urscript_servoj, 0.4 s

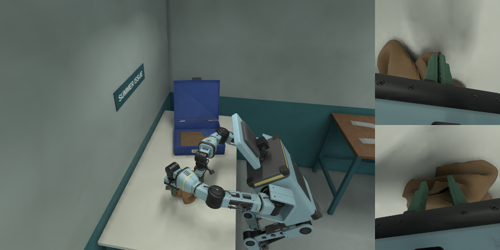R joints 143 1 -91 75 -74 94 -88, 520 60 88, -1 0 -100, 30 96 -1, 39. L joints 137 14 -97 49 -80 93 102, 688 156 48, 1 1 -100, 92 -38 0, 3. Torso joints 243. Base. Camera 426 1208 1292, 13 -82 -55, -99 -16 1
servoj([2.4882, 0.0135, -1.5841, 1.3055, -1.2902, 1.6397, -1.5422]) # right
rq_move(165) # right
servoj([2.3944, 0.2482, -1.6984, 0.8596, -1.3942, 1.6214, 1.7837]) # left
rq_move(248) # left
set_torso([0.243])
set_base([0.000, 0.000, 0.0000])

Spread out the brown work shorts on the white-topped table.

servoj([2.4360, -0.0197, -1.6251, 1.3076, -1.3312, 1.5712, -1.3977]) # right
servoj([2.3950, 0.2489, -1.6984, 0.8603, -1.3941, 1.6217, 1.7853]) # left
rq_move(253) # left
set_base([0.000, 0.000, -0.0001])
